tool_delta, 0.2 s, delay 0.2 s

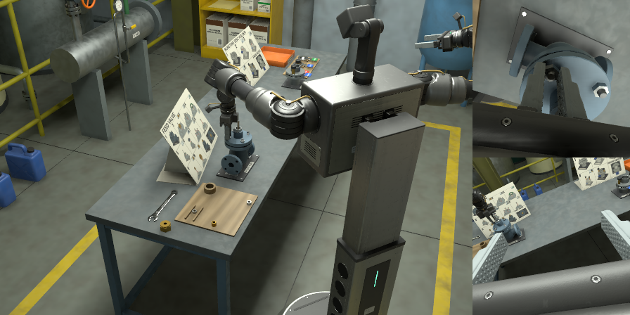R 749 725 1935, -79 29 54, 57 4 82, 110. L -42 1139 1900, 0 100 0, 21 0 98, 16. Base. Camera 2118, 0 55 83, 100 0 0

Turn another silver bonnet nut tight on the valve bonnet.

R500500499 L498499500500499609484 B500500500
